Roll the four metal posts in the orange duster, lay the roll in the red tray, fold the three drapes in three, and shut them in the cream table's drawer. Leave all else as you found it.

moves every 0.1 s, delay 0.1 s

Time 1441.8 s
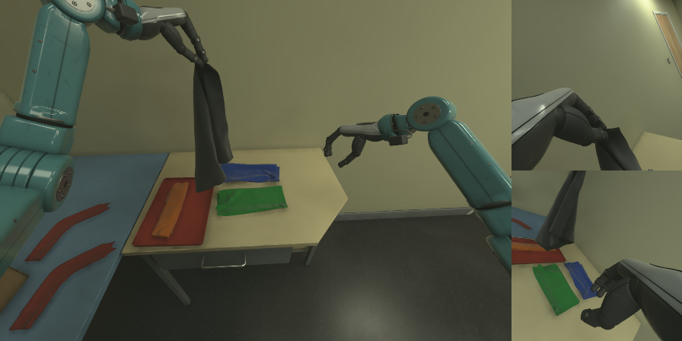C541 R556585359469595498446484583034t515523625i521571625m504572626e607574280 L467525377550582529464550421000t514462625i519449626m504452626e415549299 E500541

R487507502493506510500 L506500500
R487507502494506510500 L506500500500501499500
R487507503495507511500 L506500500
R487507503495507511500 L505500500
R488507502494506511500 L505501500
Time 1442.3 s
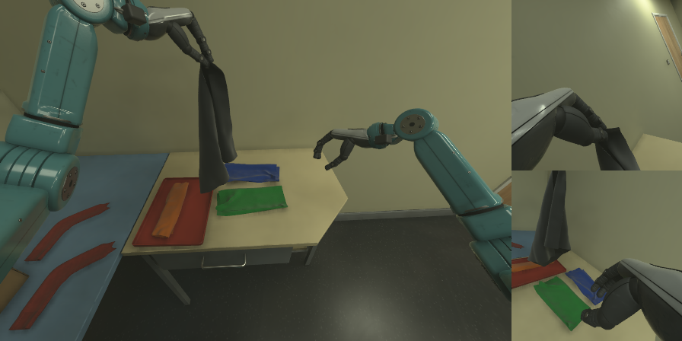C541 R548588360451587492460485590034t515523625i521571625m504572626e604579280 L470525377551581528464550421000t514462625i519449626m504452626e416549299 E500541

R487507502494506510500 L505500500
R487507502495507510500 L505500500
R487507502495508510500 L505500500
R487507502495508510500 L505500500
R487507503496507510500 L505500500
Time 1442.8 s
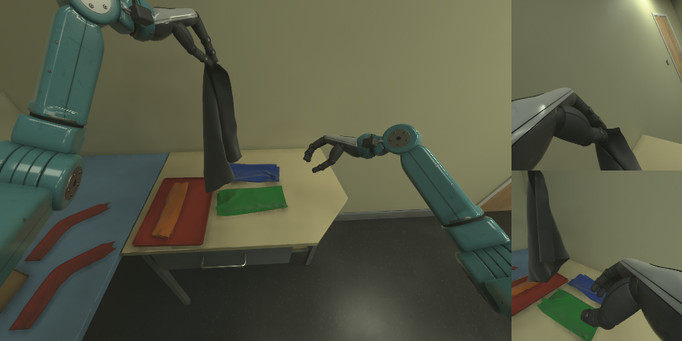C541 R541591361434575491474489596034t515523625i521571625m504572626e600584278 L473525377551581528464550421000t514462625i519449626m504452626e417549300 E500541

R486507503496507510500 L504500500
R486508502496508510500 L504500500
R487507502496508510500 L504500500
R487507502497508511500 L504500500
R486507502497508511500 L504500500
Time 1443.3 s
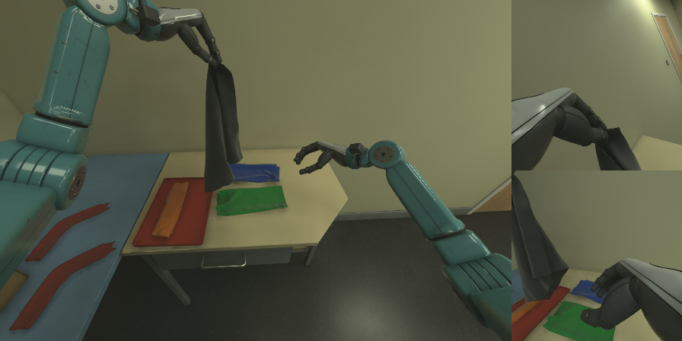C541 R533594363420560495489493599034t515523625i521571625m504572626e596591275 L475525377551581528464550421000t514462625i519449626m504452626e419549300 E500541

R486508502497508511500 L505499500
R486507502498509510500 L505499500
R486507502498509510500 L504500500
R486507502499509511500 L504500500
R487508502499508511500 L504500500
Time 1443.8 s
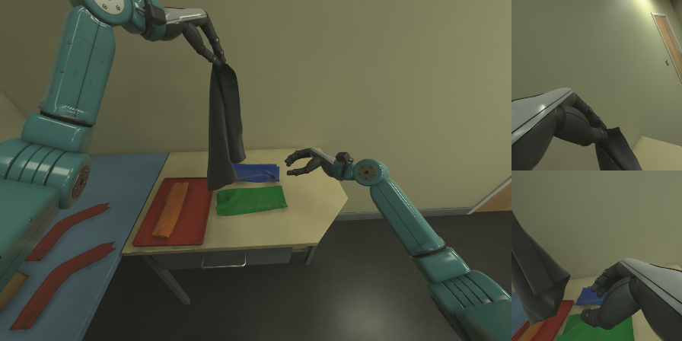C541 R525598364410544506506497600034t515523625i521572625m504572626e590599270 L477525377551581528464550421000t514462625i519449626m504452626e420549301 E500541

R488507501499507510500 L504500500
R491505501499506507500 L503500500
R494503501500504504500
R497501500500502502500 L501499500
R499501500
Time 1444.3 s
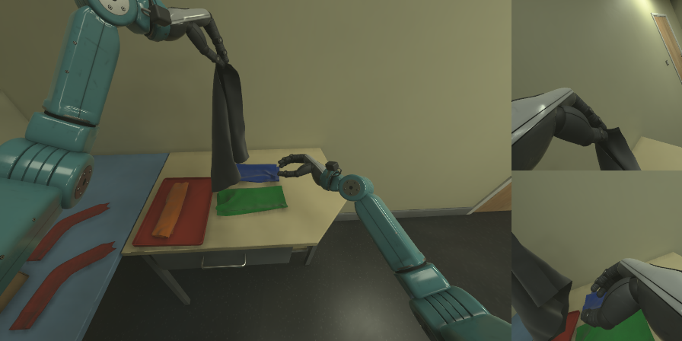C541 R520600365406531516516500599034t515523625i521571625m504572626e584604267 L479525377551581528464550421000t514462625i519449626m504452626e421549301 E500541

hold
hold
hold
hold
hold
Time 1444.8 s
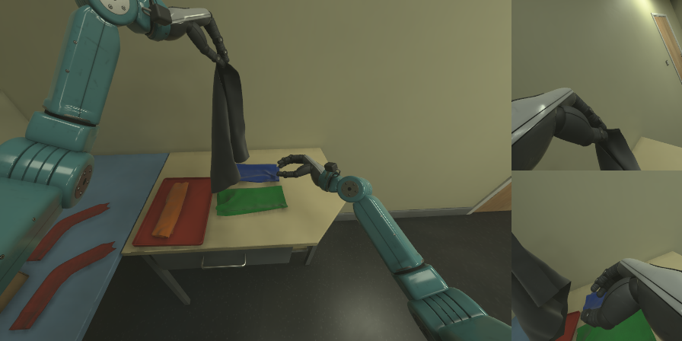C541 R520600365406531516517500599034t515523625i521571625m504572626e584604267 L479525377551581528464550421000t514462625i519449626m504452626e421549301 E500541

hold
hold
hold
hold
hold
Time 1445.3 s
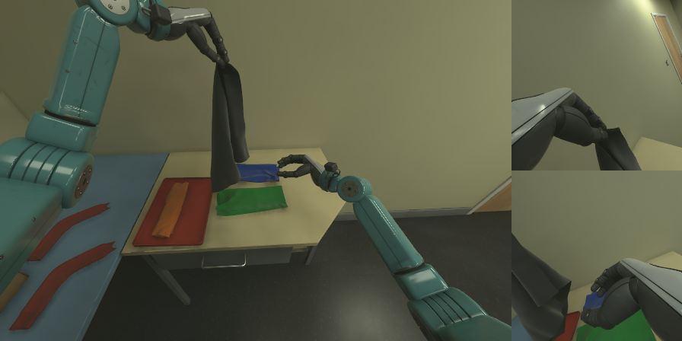C541 R520600365406531516517500599034t515523625i521571625m504572626e584604267 L479525377551581528464550421000t514462625i519449626m504452626e421549301 E500541

hold
hold
hold
hold
hold
